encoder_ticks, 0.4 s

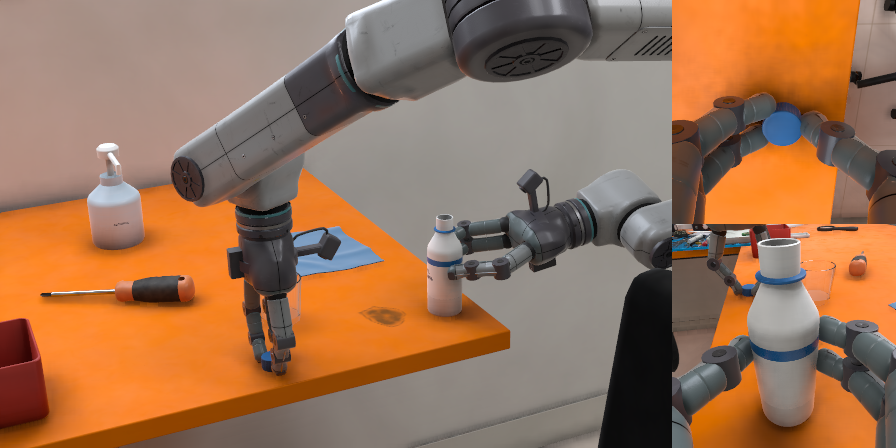R joints 53 -18 -91 62 27 -1 105, 429 467 63, 11 98 -16, 99 -11 0, 34, tips 0 -25 145, 12 26 146, -12 26 146. L joints 21 101 -48 76 -68 58 150, 393 709 17, -1 -1 -100, -100 7 1, 16, tips 0 18 145, 12 -13 146, -12 -17 147. Torso joints 192. Camera -586 1021 578, 86 -35 -37, -39 -92 -4
2646,1842,1009,2749,2356,2039,3243,34,0,-25,145,12,26,146,-12,26,146,2293,3194,1504,2908,1280,2712,3752,16,0,18,145,12,-13,146,-12,-17,147,192

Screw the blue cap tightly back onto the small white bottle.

2646,1842,1006,2745,2358,2038,3244,19,0,1,134,12,6,140,-12,5,139,2303,3231,1502,2930,1301,2727,3751,0,0,0,137,12,-2,142,-12,-1,141,191
